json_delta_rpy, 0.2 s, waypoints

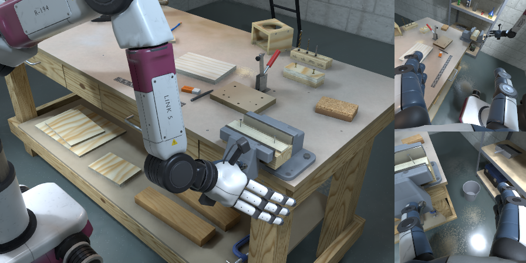R 356 -704 89, 80 -28 -53, -33 -94 0, 126, tips 0 -88 138, 23 74 147, 0 74 146, -23 74 147. L 421 103 335, 30 -88 -38, -92 -37 13, 126, tips 0 76 145, 23 -74 147, 0 -74 147, -23 -74 147. Camera -215 -1090 688, 59 59 -56, 70 -71 -1

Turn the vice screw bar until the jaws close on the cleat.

{"right": {"position": {"x": -0.9, "y": -22.7, "z": -49.0}, "rotation": {"roll": 0.0, "pitch": 0.1, "yaw": -0.8}, "thumb": {"thumb_x": 0.0, "thumb_y": 10.0, "thumb_z": 6.0}, "index": {"index_x": 0.0, "index_y": -0.8, "index_z": -0.3}, "middle": {"middle_x": 0.0, "middle_y": 0.8, "middle_z": 0.1}, "ring": {"ring_x": 0.0, "ring_y": -0.1, "ring_z": 0.1}}, "left": {"position": {"x": 0.4, "y": -1.4, "z": -0.2}, "rotation": {"roll": 0.1, "pitch": 0.0, "yaw": 0.0}}}
